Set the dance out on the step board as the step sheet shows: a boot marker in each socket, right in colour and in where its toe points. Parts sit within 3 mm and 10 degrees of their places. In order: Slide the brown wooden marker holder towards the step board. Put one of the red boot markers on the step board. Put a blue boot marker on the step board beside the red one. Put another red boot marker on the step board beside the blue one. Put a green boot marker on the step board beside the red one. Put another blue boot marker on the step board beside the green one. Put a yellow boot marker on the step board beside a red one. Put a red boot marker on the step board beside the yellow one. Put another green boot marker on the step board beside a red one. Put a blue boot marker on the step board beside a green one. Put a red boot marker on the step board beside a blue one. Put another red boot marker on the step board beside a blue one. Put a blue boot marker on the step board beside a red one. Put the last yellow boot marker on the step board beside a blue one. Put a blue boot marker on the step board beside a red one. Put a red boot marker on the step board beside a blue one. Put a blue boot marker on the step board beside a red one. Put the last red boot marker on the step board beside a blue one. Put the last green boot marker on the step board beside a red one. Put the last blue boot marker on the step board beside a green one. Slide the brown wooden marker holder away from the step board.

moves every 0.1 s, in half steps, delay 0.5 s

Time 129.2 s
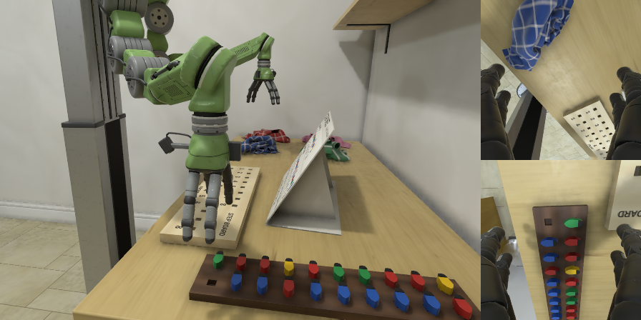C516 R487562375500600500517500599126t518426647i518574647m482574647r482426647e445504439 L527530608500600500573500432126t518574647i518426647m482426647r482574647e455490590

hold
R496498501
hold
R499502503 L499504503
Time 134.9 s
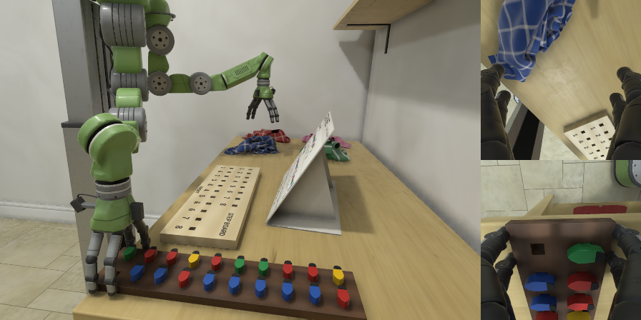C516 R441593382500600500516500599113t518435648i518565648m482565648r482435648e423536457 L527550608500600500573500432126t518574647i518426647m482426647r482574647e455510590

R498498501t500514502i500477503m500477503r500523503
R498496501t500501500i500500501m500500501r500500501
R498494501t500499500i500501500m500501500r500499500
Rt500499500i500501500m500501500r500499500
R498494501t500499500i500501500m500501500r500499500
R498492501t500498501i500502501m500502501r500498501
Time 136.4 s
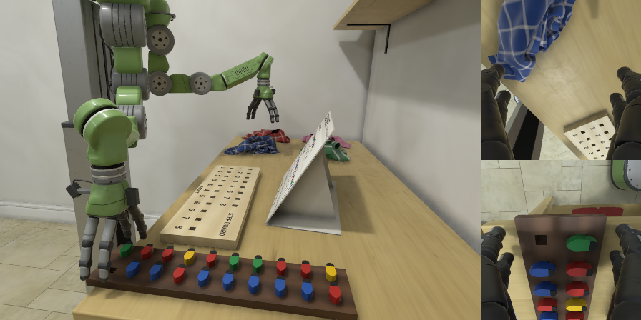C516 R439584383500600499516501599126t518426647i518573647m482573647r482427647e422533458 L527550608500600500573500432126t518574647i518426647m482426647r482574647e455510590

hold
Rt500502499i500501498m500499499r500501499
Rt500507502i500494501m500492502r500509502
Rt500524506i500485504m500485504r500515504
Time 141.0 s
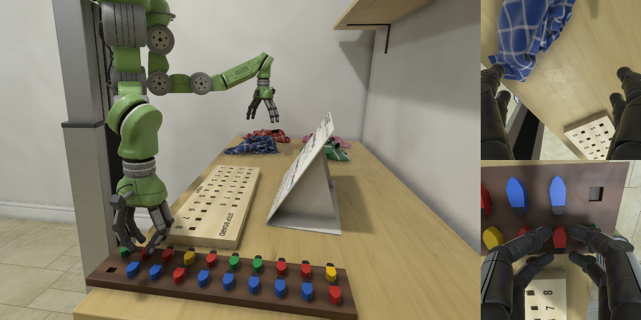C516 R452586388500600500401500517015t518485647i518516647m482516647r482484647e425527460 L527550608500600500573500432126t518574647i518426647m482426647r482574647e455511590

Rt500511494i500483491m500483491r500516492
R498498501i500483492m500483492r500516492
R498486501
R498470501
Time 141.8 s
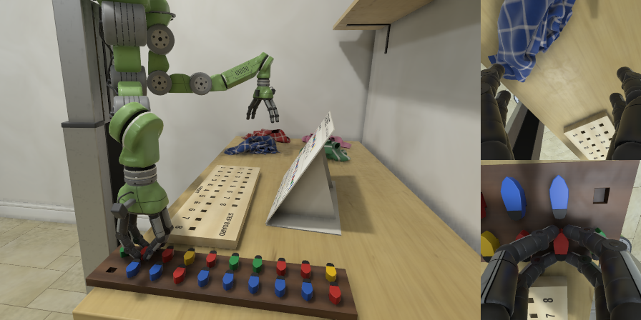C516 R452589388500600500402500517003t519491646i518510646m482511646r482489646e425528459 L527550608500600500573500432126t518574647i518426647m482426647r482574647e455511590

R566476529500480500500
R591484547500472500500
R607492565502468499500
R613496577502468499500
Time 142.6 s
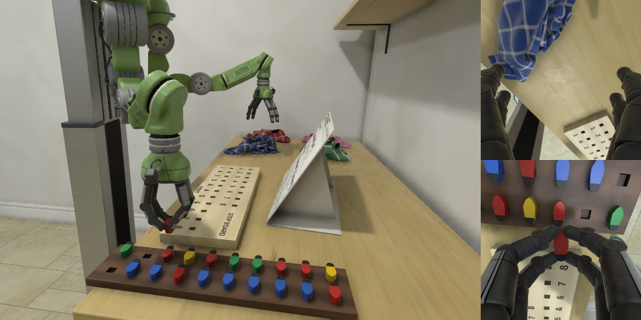C516 R466575394500600499400500502003t519491646i518510646m482511646r482489646e429523461 L527550608500600500573500432126t518574647i518426647m482426647r482574647e455511590

R551500607501468497500
R542500612501468497500
R533500616502468499500
R525498618502468499500
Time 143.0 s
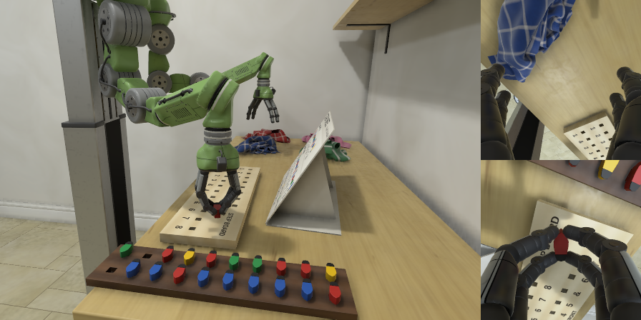C516 R492574415499600499403499474003t519491646i518510646m482511646r482489646e435523467 L527550608500600500573500432126t518574647i518426647m482426647r482574647e455511590

R516500623502468499500
R510500623504468499500
R506500624504468499500
R504498625502468499500
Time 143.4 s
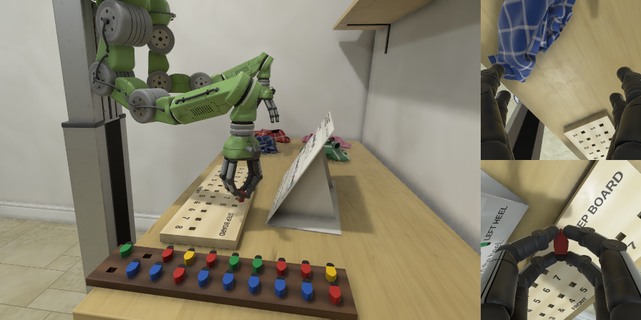C516 R503574439500600499412499452003t519491646i518510646m482511646r482489646e434524473 L527550609500600500573500432126t518574647i518426647m482426647r482574647e455511590

R501500628502468499500
R499500628502468499500
R499500628502468499500
R498500626503468501500
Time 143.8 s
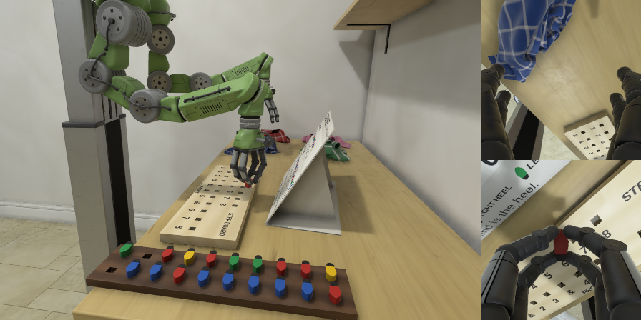C516 R507574466500600499427500432003t519491646i518510646m482511646r482489646e432525479 L527550609500600500573500432126t518574647i518426647m482426647r482574647e455511590

R501498628503468501500
R504500623504468499500
R506512609504468499500
R507526588502470499500
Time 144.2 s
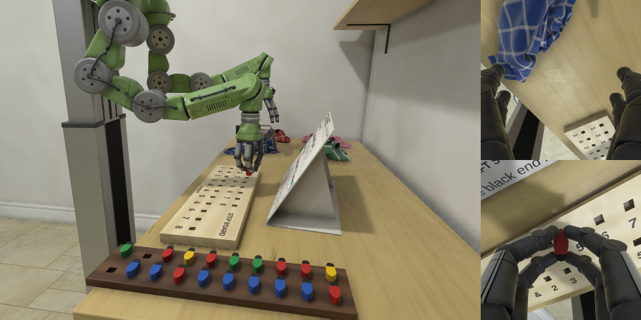C516 R508574494500600499446499416003t519491646i518510646m482511646r482489646e433525484 L527550609500600500573500432126t518574647i518426647m482426647r482574647e455511590

R507534561502476499500
R503534537504484499500
R501522516
hold
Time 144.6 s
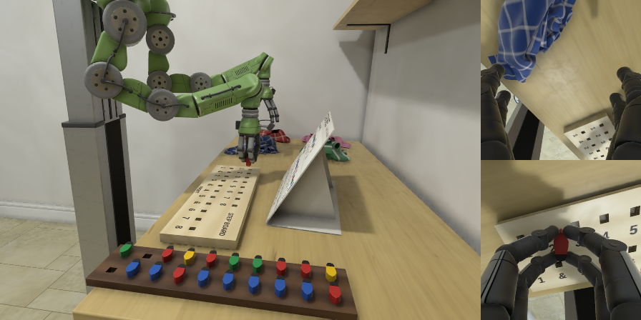C516 R509575522500600499468499405003t519491646i518510646m482511646r482489646e440525492 L527550609500600500573500432126t518574647i518426647m482426647r482574647e455511590

hold
hold
hold
hold
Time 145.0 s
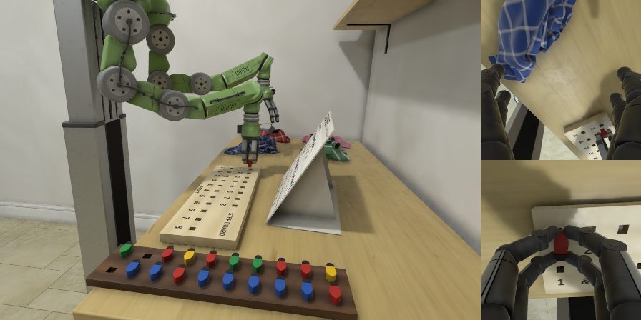C516 R510582534500600499484499401003t519491646i518510646m482511646r482489646e444526496 L527550609500600500573499432126t518574647i518426647m482426647r482574647e455511590

R499500496
hold
R499500496
hold
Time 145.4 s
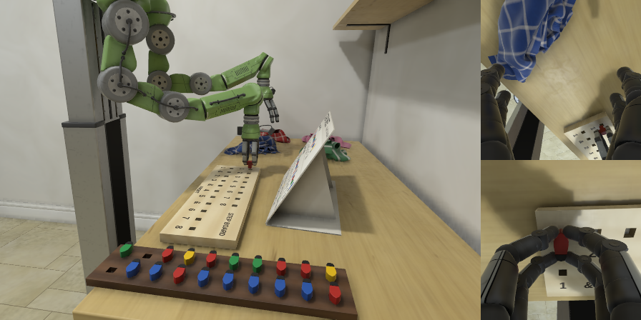C516 R511582534500600500484500401003t519491646i518510646m482511646r482489646e444527496 L527550609500600500573499432126t518574647i518426647m482426647r482574647e455511590

hold
hold
hold
R497500499
R500504500
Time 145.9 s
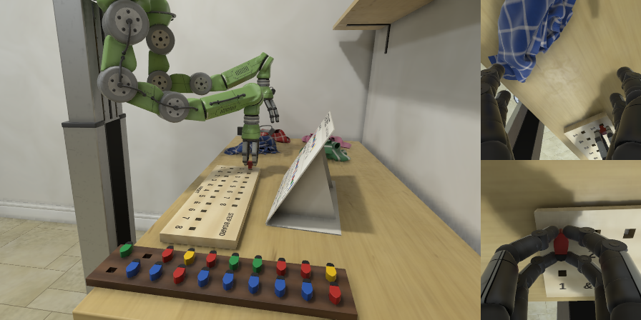C516 R511583534500600500483500401003t519491646i518510646m482511646r482489646e444527496 L527550609500600500573499432126t518574647i518426647m482426647r482574647e455511590

R500508500
R497508499
R497508499
R497510499
R497510499
R497510499
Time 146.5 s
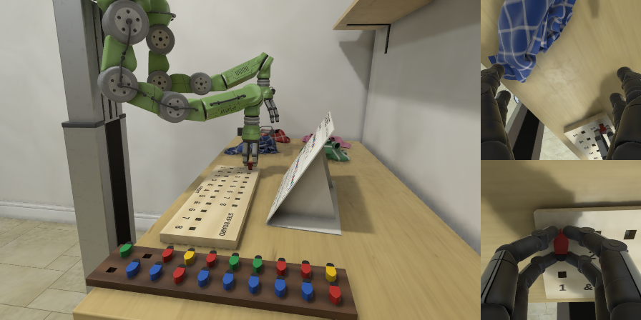C516 R511584534500600500483500401003t519491646i518510646m482511646r482489646e444527496 L527550609500600500573499432126t518574647i518426647m482426647r482574647e455511590

R497508499
R497504499
hold
hold
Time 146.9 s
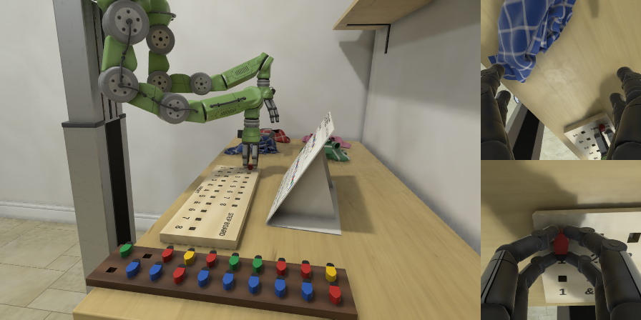C516 R511586534500600500483500401003t519491646i518510646m482511646r482489646e444528496 L527550609500600500573499432126t518574647i518426647m482426647r482574647e455511590

R497500499t500506497i500491496m500491496r500509496
Rt500501500i500499500m500499500r500501500
Rt500499500i500501500m500501500r500499500
Rt500498500i500501500m500501500r500499500
R497500499t500498500i500502500m500502500r500498500
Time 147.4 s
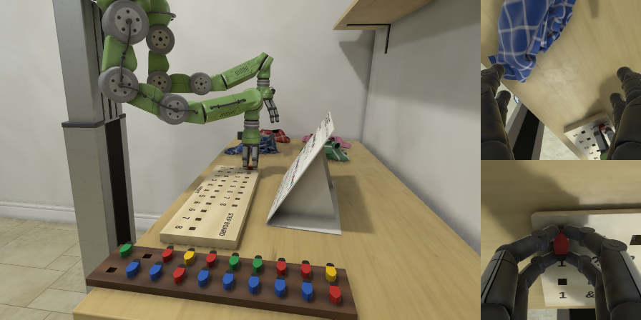C516 R511587534500600500483500401004t519490646i518511646m482512646r482488646e444528496 L527550609500600500573499432126t518574647i518426647m482426647r482574647e455511590

R497496499t500498500i500502500m500502500r500498500
R497486499t500494500i500505500m500505500r500495500
R501474496t500495500i500504500m500503500r500497500
R505468484500504500500
R510468465500510500500
R518472438500520500500
R526480412500526500500
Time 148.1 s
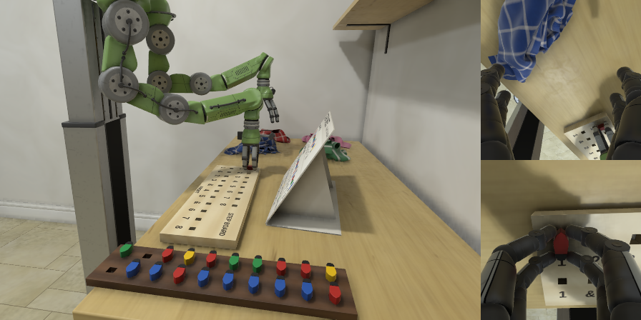C516 R511586534500600500483500401012t519486647i518515647m482515647r482485646e443528496 L527550609500600500573499432126t518574647i518426647m482426647r482574647e455511590

R525490389500530500500
R520496374498530501500
R512498372498530501500
R503498373498530501500
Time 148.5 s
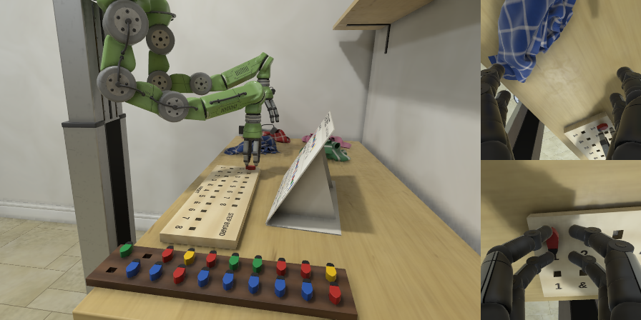C516 R514580526500600500475500403018t519483647i518517647m482517647r482483646e444526493 L527550609500600500573499432126t518574647i518426647m482426647r482574647e455511590

R493500378498528501500
R484500379497530499500
R477500381497530499500
R469500384498530501500
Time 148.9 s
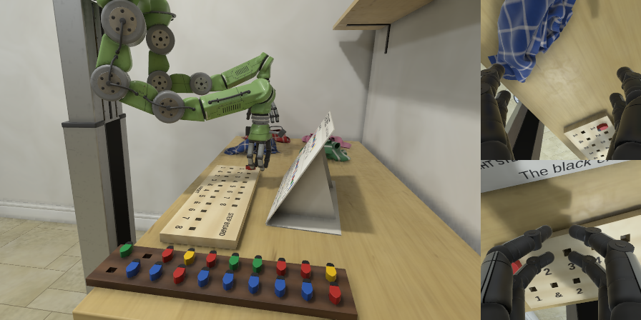C516 R518578500500600501454501411018t519483647i518517647m482517647r482483646e443526486 L527550609500600500573499432126t518574647i518426647m482426647r482574647e455511590

R463498386498530501500
R458500389498530501500
R451500392498528501500
R446500391498528501500
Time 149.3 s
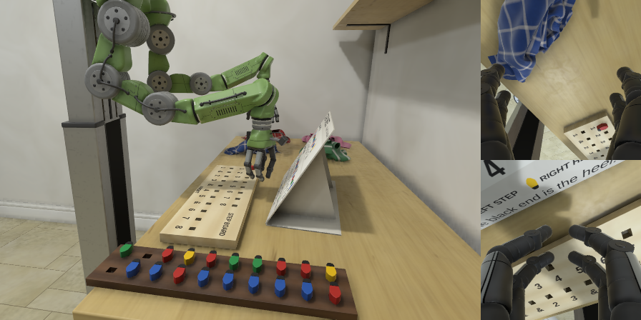C516 R516578477501600501437501422018t519483647i518517647m482517647r482483646e440526481 L527550609500600500573499432126t518574647i518426647m482426647r482574647e455511590

R442500392498530501500
R441498393498530501500
R437498396498530501500
R435498397498530501500
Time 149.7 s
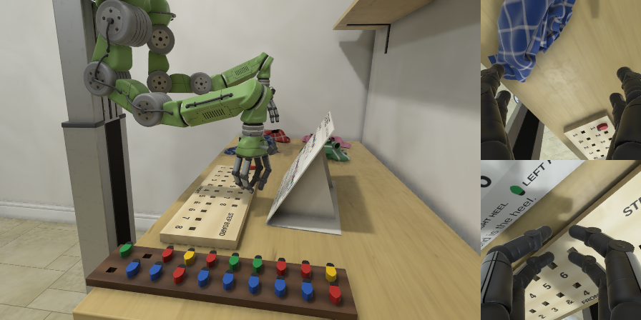C516 R506578449501600501420501440018t519483647i518517647m482517647r482483646e434527475 L527550609500600500573499432126t518574647i518426647m482426647r482574647e455511590

R435500395499530503500
R433500395499530503500
R433500395498530501500
R435498395496530501500
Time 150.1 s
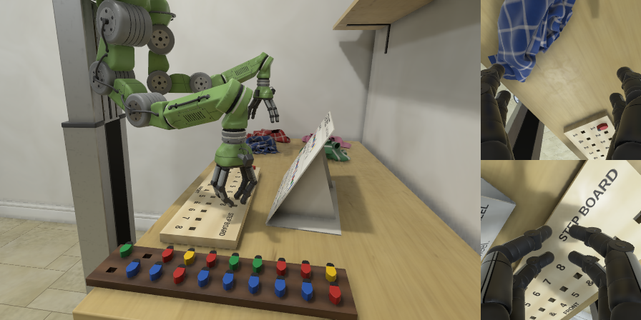C516 R493578425501600501408501460018t519483647i518517647m482517647r482483646e431527470 L527550609500600500573499432126t518574647i518426647m482426647r482574647e455511590

R437498394496528501500
R439500396498528501500
R447512406498530501500
R459526423498530501500
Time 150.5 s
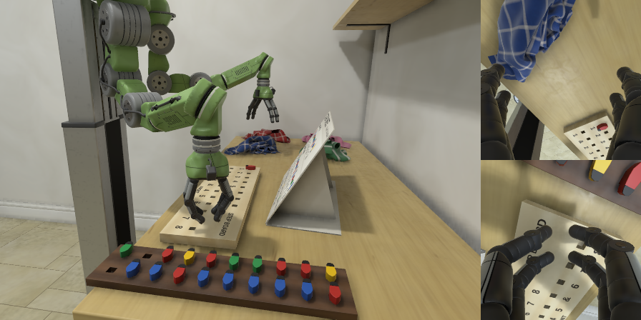C516 R479578403501600501402501482018t519483647i518517647m482517647r482483646e431526462 L527550609500600500573499432126t518574647i518426647m482426647r482574647e455511590

R472530446498522501500
R483524466498514501500
R491512486
R499502498
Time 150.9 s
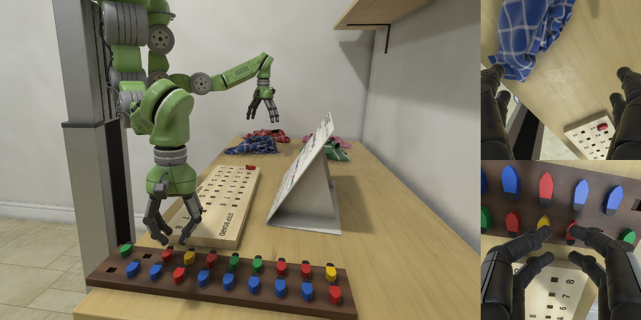C516 R465580380501600501400501505018t519483647i518517647m482517647r482483646e432524449 L527550608500600500573499432126t518574647i518426647m482426647r482574647e455511590

hold
hold
R498498501
hold
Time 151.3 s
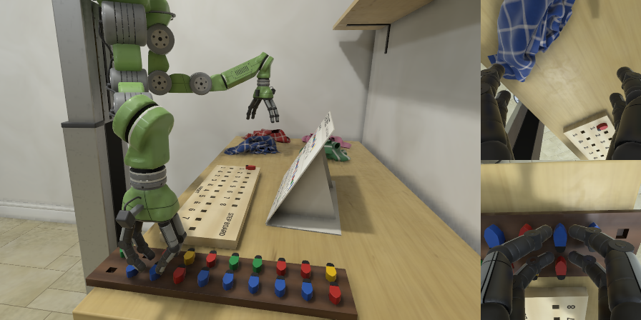C516 R461585372500600501401500517018t519483647i518517647m482517647r482483646e432525443 L527550608500600500573500432126t518574647i518426647m482426647r482574647e455511590

hold
R497498503
hold
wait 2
R501512502t500505500i500495500m500495500r500505500
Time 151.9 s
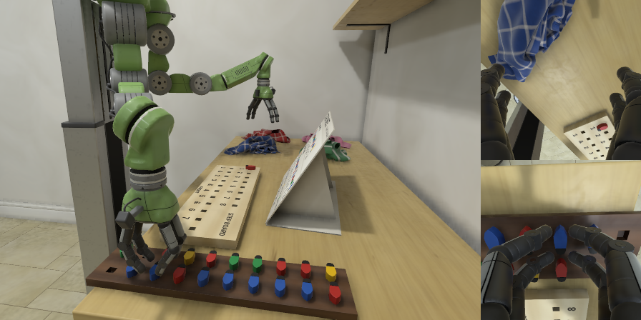C516 R461585372500600500401500517018t519483647i518517647m482517647r482483646e432525443 L527550608500600500573500432126t518574647i518426647m482426647r482574647e455511590

R503524501
R501518502t500505500i500494500m500495500r500505500
Rt500505500i500494500m500495500r500505500
R499500503t500505500i500494500m500499500r500501500
Rt500502499i500496498m500496498r500504498
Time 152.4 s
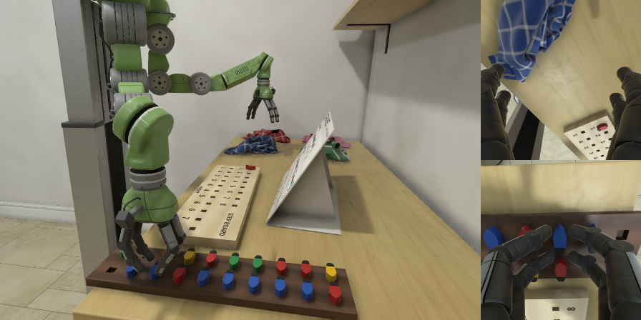C516 R461585372500600500401500517018t519483647i518517647m482517647r482483646e432526443 L527550608500600500573500432126t518574647i518426647m482426647r482574647e455511590

Rt500506496i500489494m500489495r500510495
R498498501t499510495i500485492m500485493r500515493
R498484501t499508496i500489495m500488495r500511495
R498470501
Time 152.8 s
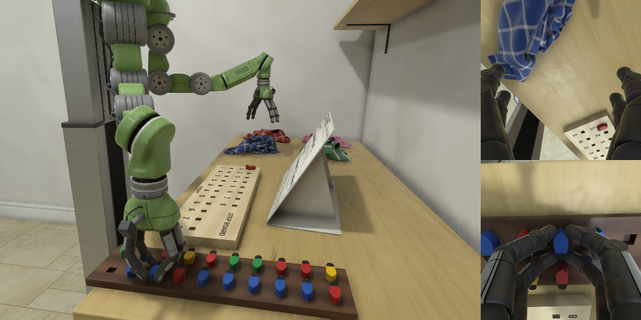C516 R462589372500600500401500517007t519489647i518512648m482512647r482488647e432527443 L527550608500600500573500432126t518574647i518426647m482426647r482574647e455511590

R498456501t500508497r500511496
R499448504i500488495r500512495
R502452514500496500500m500487495r500513495
R509464527500488500500t500510496i500486494m500486494r500514494
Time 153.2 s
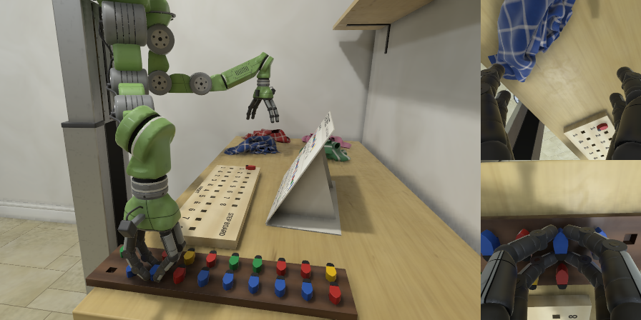C516 R462589372500600500401500517005t519490646i518510646m482511646r482489646e432526443 L527550608500600500573500432126t518574647i518426647m482426647r482574647e455511590

R522474548500480500500t500511495i500484493m500484493r500516493
R533484571500472500500
R544492591500468500500
R552498603503468501500
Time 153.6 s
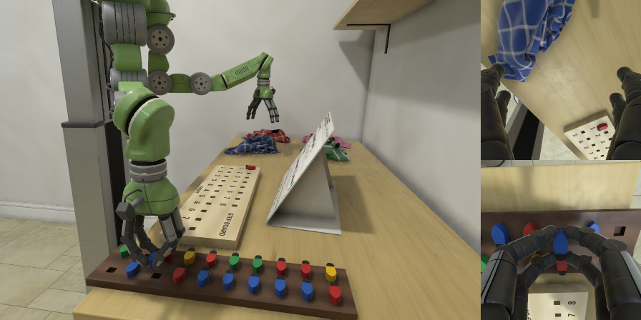C516 R462579372500600500401500516005t519490646i518510646m482511646r482489646e432523444 L527550608500600500573500432126t518574647i518426647m482426647r482574647e455511590

R556500608503468501500
R558500608502468499500
R559500607502468499500
R559500607502468499500
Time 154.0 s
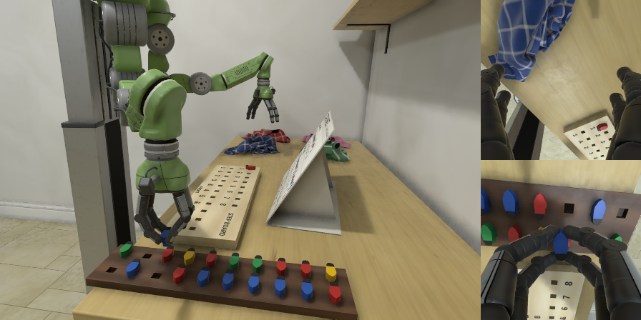C516 R468574384500600499400500499004t519490646i518510646m482511646r482489646e432524455 L527550608500600500573500432126t518574647i518426647m482426647r482574647e455511590

R558500608502468499500
R558500608502468499500
R556500608502468499500
R552500609502468499500
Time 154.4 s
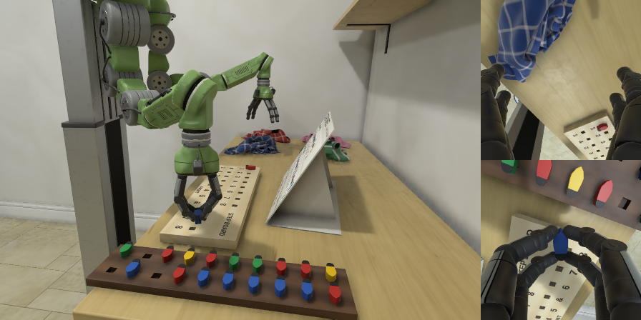C516 R481574408500600499403500475004t519490646i518510646m482511646r482489646e430525467 L527550609500600500573500432126t518574647i518426647m482426647r482574647e455511590

R550500610502468499500
R547500613502466499500
R542500612504466499500
R537500614504468499500
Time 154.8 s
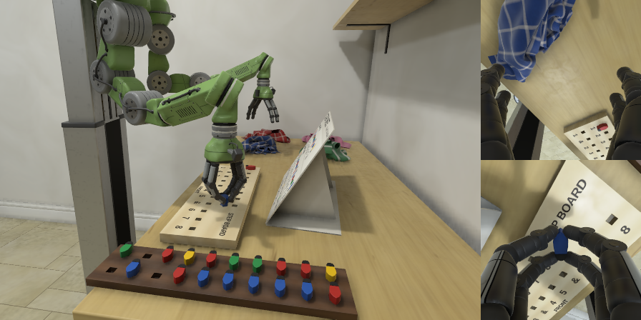C516 R494574431500600499412499452004t519490646i518510646m482511646r482489646e430526473 L527550609500600500573500432126t518574647i518426647m482426647r482574647e455511590

R531500616502468499500
R525500618501468497500
R518500620501468497500
R510500623502468499500
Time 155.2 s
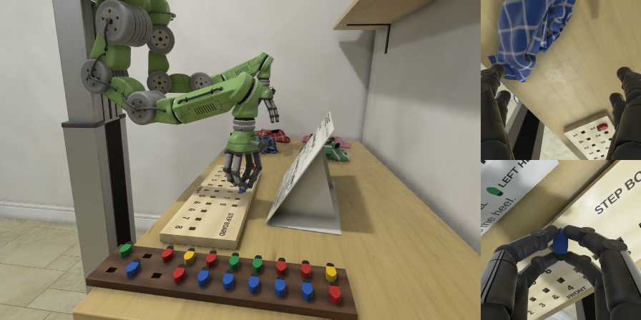C516 R505574455499600499427499432004t519490646i518510646m482511646r482489646e433526477 L527550609500600500573500432126t518574647i518426647m482426647r482574647e455511590

R500500626502468499500
R492502625502468499500
R486512614502468499500
R482526596504468499500
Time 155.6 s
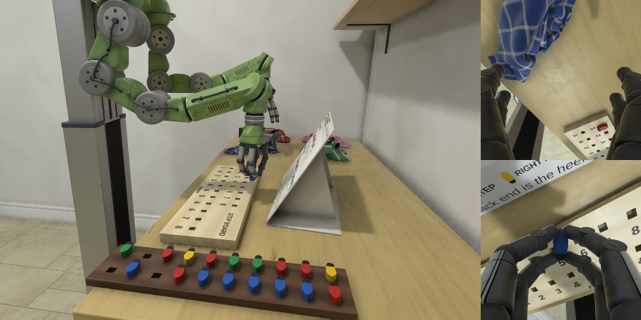C516 R512574481500600499446499416004t519490646i518510646m482511646r482489646e436526482 L527550609500600500573500432126t518574647i518426647m482426647r482574647e455511590

R484534568504476501500
R488536542502484499500
R493522519502492499500
hold
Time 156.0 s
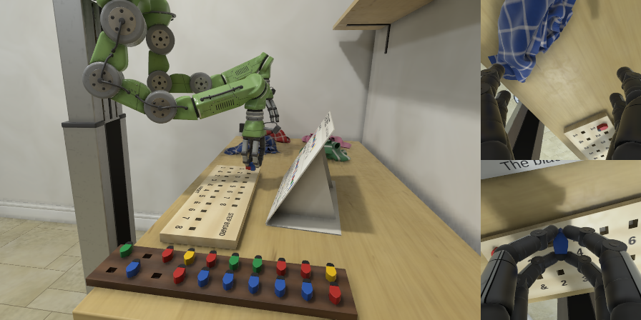C516 R512575508500600498468499405004t519490646i518510646m482511646r482489646e439526488 L527550609500600500573500432126t518574647i518426647m482426647r482574647e455511590

R497500499
hold
hold
hold
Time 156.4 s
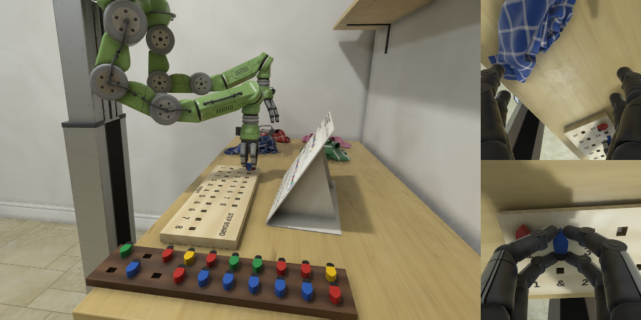C516 R509582521500600499484499401004t519490646i518510646m482511646r482489646e439529491 L527550609500600500573499432126t518574647i518426647m482426647r482574647e455511590

R499500498
hold
R499500498
hold
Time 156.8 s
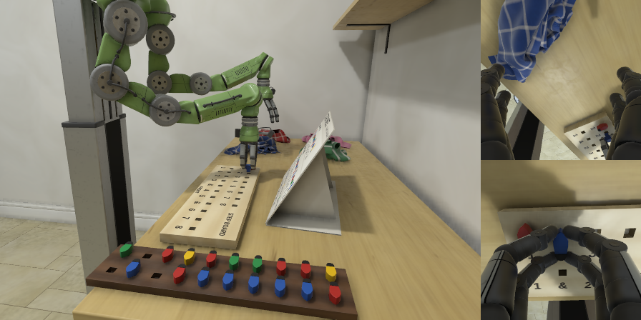C516 R509583522500600500484500401004t519490646i518510646m482511646r482489646e439529491 L527550609500600500573499432126t518574647i518426647m482426647r482574647e455511590

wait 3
R499498498
R499500496
R499506498
R497510499
R497510499
R497510499
R497510499
R499510498
